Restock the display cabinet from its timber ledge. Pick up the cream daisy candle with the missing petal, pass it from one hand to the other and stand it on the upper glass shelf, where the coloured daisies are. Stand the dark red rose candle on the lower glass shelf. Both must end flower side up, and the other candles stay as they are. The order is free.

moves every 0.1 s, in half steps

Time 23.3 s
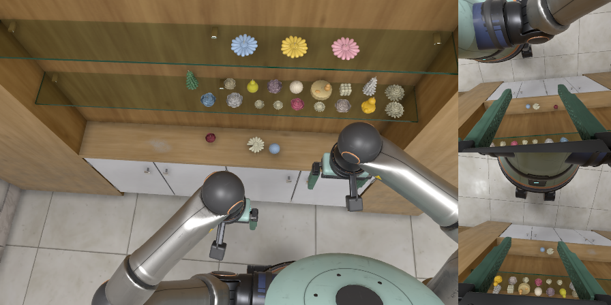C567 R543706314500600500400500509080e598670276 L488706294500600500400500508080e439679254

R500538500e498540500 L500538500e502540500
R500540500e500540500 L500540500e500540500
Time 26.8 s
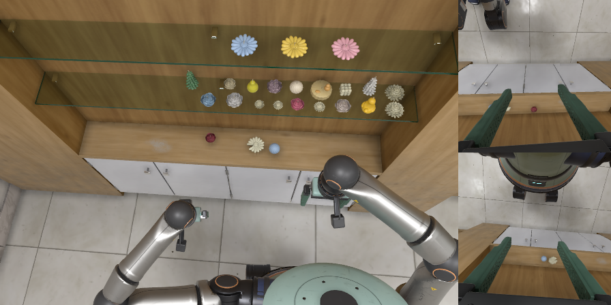C567 R543740314500600500400500509080e597706276 L453789320498597524400498498080e410754255

L463578562515494504500e493526497
L466578566515494504500
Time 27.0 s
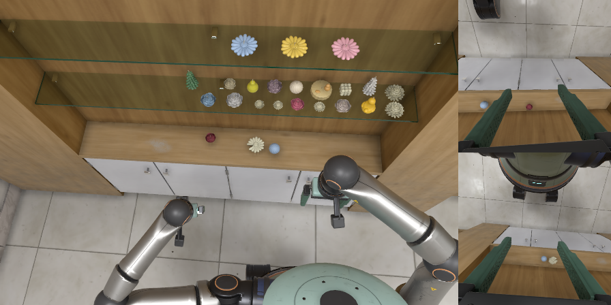C567 R543740314500600500400500509080e597707276 L449798327496596529400498496080e409757255

L470576569514494502500
L477574572514492502500
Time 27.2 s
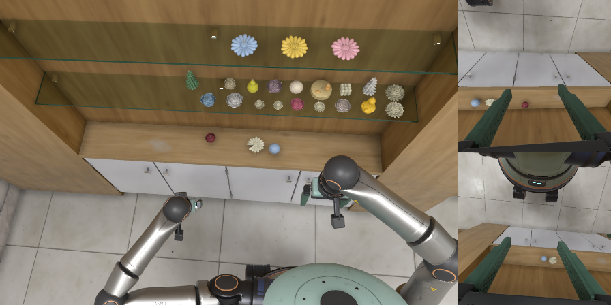C567 R543740314500600500400500509080e597707276 L446806335495594534400498494080e409759257

L482572578514492502500
L486570581514492502500
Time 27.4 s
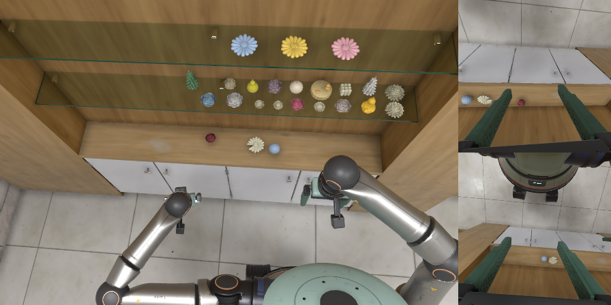C567 R543740314500600500400500509080e597707276 L445814343494592538400497491080e408763262

L493570582514494502500
L497566583514494502500
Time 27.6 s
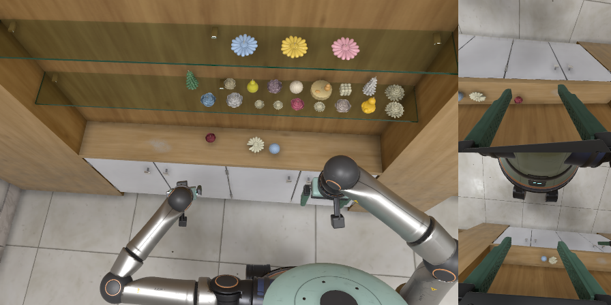C567 R543740314500600500400500509080e597707276 L444822352493590543401498489080e407771268

L503564585514492502500
L507562586514492502500
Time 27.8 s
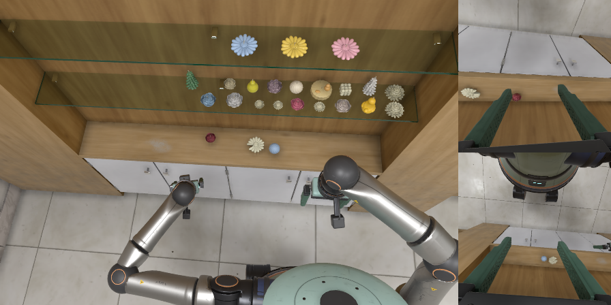C567 R543740314500600500400500509080e597707276 L445828362492588547401498487080e409782275

L512560587515492504500
L516554587515492504500e538572559
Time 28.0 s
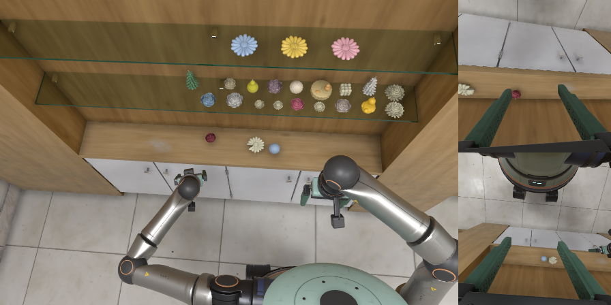C567 R543740314500600500400500509080e597707276 L446835371490585552401498484080e412793282

L522552590514492502500
L526550591512494502500
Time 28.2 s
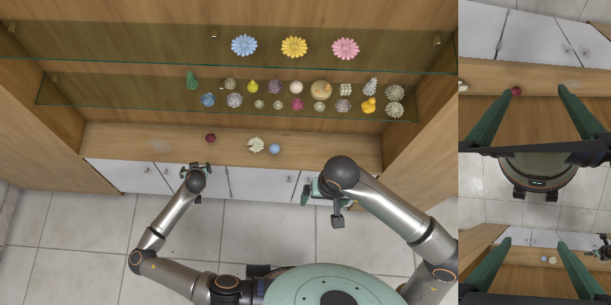C567 R543740314500600500400501509080e597706276 L449840381488582556402498482080e417800289

L530548588512494502500
L531544584512494502500
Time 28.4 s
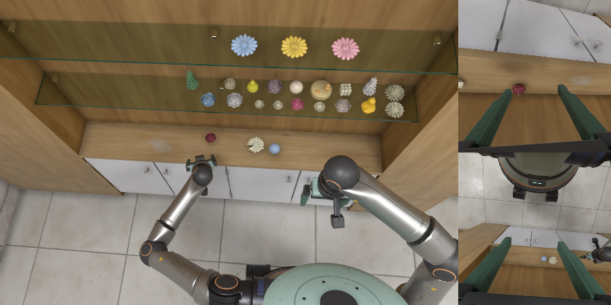C567 R543740315501600500400501509080e597706276 L453846391487580559402499480080e423806296

L533540582512494500500
L530534574510494500500
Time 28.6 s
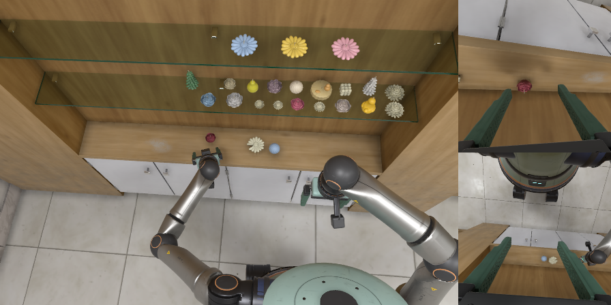C567 R543740314501600500400501509080e597706276 L457850401486577562402500478080e430810302

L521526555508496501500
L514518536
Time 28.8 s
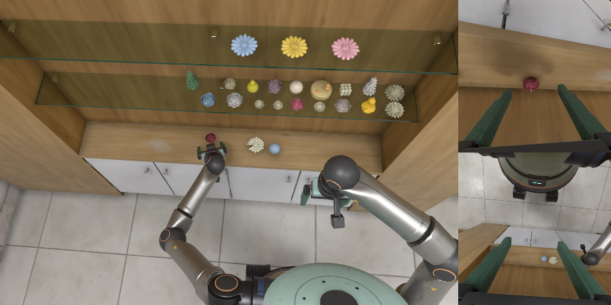C567 R543740315500600500400501509080e597706276 L461853407485575564403500477080e435812306

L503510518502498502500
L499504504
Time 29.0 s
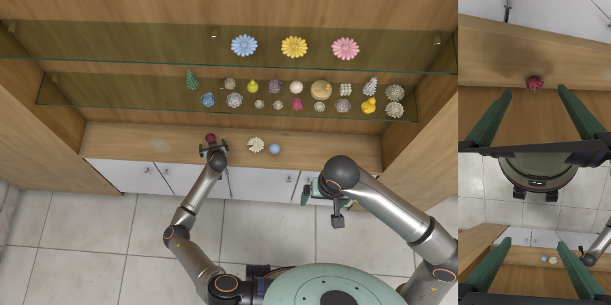C567 R543740315500600500400501509080e597706276 L461854409484574565403500477080e438813307

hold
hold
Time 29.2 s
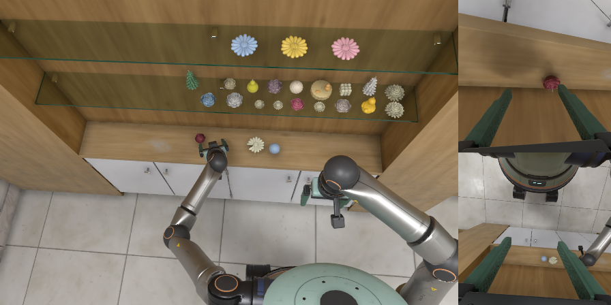C567 R543740314500600500400501509080e597706276 L461854410484574565403499476080e438813307

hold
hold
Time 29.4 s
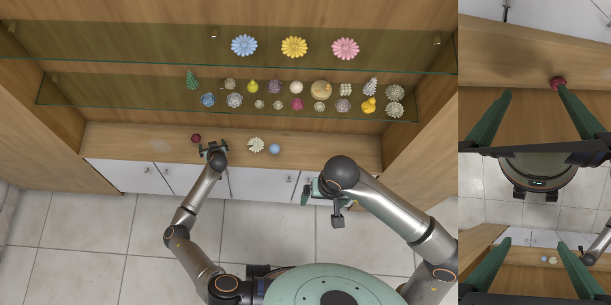C567 R543740314500600500400501509080e597706276 L461854409484574565403499476080e438813307

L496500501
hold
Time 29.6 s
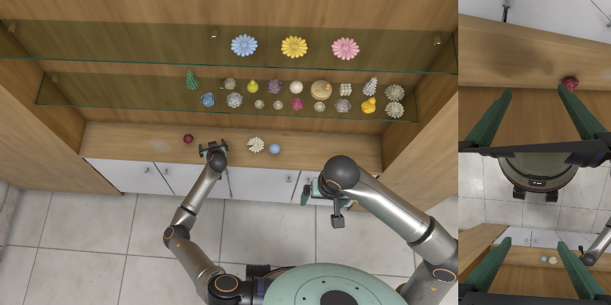C567 R543740314500600500400501509080e597706276 L461854409484574565403499476080e437813307

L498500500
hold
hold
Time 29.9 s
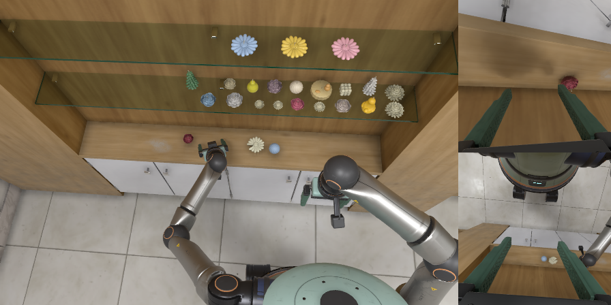C567 R543740314500600500400501509080e597706276 L461854410484574565403499476080e437813307

L484500500502502500493
L464502502502504500500
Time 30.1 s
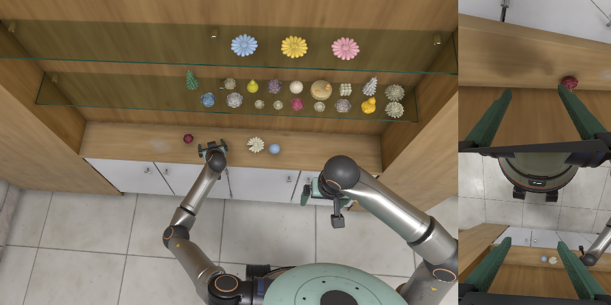C567 R543740314500600500400500509080e597706276 L459854410484574566403500477078e436813307

L442502505502508500500
L428502507504512499493
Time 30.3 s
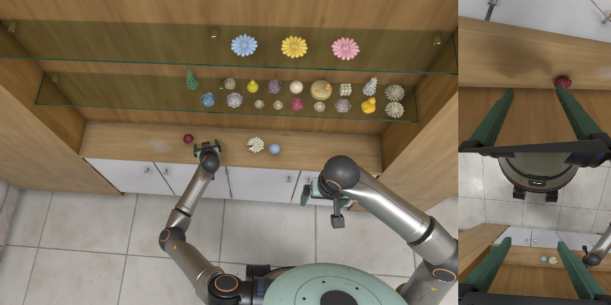C567 R543740314500600500400500509080e597706276 L453854410486573567402500479073e433811305

L422502508504514499500e468488475
L426502507504512501493
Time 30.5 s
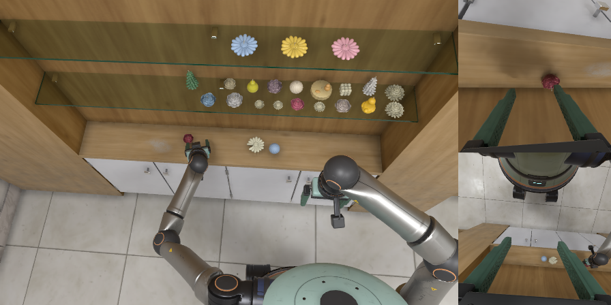C567 R543740314500600500400500509080e597707276 L445854411489572568401500484066e430810302

L444502505504510501500
L462500502502506500497
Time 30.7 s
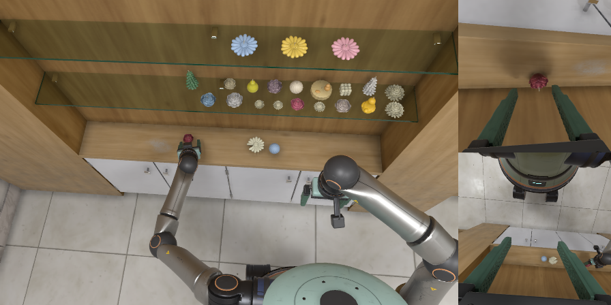C567 R543740314500600500400501509080e597707276 L438854412492571570401500488059e427808300

L480500501
hold
